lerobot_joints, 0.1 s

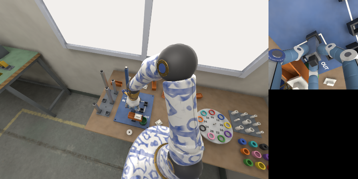R joints -30 32 14 124 -17 24 117, 337 257 97, 1 2 -100, 51 -86 -1, 20, tips 0 -18 147, 15 9 146, -17 10 146. Torso joints 581. Base. Camera 10 168 814, 55 13 -82, 24 -97 0
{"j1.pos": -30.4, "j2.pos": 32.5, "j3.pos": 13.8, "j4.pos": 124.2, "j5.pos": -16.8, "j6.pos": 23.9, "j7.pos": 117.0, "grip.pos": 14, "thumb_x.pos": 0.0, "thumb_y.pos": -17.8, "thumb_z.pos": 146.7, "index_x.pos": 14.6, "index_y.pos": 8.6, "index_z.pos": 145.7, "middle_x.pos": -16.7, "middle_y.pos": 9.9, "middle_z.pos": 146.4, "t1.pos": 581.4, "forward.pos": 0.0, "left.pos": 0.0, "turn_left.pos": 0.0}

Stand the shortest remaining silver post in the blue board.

{"j1.pos": -30.4, "j2.pos": 32.3, "j3.pos": 13.8, "j4.pos": 124.2, "j5.pos": -16.8, "j6.pos": 24.0, "j7.pos": 116.9, "grip.pos": 16, "thumb_x.pos": 0.0, "thumb_y.pos": -18.1, "thumb_z.pos": 146.2, "index_x.pos": 16.6, "index_y.pos": 9.6, "index_z.pos": 145.7, "middle_x.pos": -17.2, "middle_y.pos": 10.5, "middle_z.pos": 145.8, "t1.pos": 581.3, "forward.pos": 0.0, "left.pos": -0.3, "turn_left.pos": 0.0}
